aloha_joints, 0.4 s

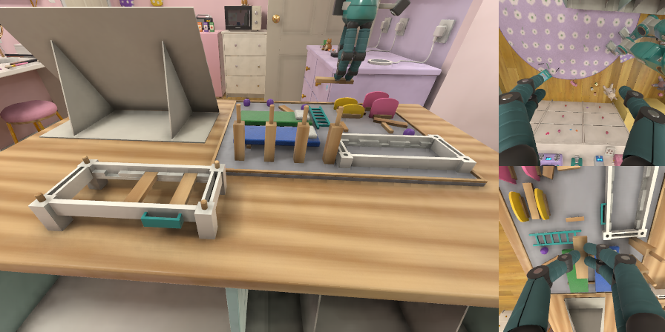R joints 77 104 -86 91 -76 70 55, 379 -571 951, 3 -3 -100, -62 79 -4, 5, tips 0 -11 146, 12 11 147, -12 11 147. L joints 67 112 -43 124 -64 93 -104, 300 389 1097, 0 0 -100, -76 -65 0, 112, tips 0 66 145, 12 -64 147, -12 -64 147. Torso joints 483. Base. Head -46 35. Camera 170 -63 1056, 57 -59 -57, -72 -70 0
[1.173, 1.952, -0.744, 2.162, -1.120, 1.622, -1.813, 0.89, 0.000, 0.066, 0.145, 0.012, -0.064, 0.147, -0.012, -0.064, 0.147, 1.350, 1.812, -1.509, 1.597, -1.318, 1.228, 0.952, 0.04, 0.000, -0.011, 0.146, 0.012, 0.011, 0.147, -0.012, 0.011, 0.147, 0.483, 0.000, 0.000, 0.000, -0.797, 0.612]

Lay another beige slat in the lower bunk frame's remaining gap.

[1.167, 1.943, -0.748, 2.159, -1.126, 1.622, -1.812, 0.89, 0.000, 0.066, 0.145, 0.012, -0.065, 0.147, -0.012, -0.065, 0.147, 1.478, 1.735, -1.513, 1.815, -1.408, 1.249, 0.940, 0.00, 0.000, 0.001, 0.140, 0.012, 0.002, 0.143, -0.012, 0.001, 0.143, 0.485, 0.000, 0.000, 0.000, -0.797, 0.611]
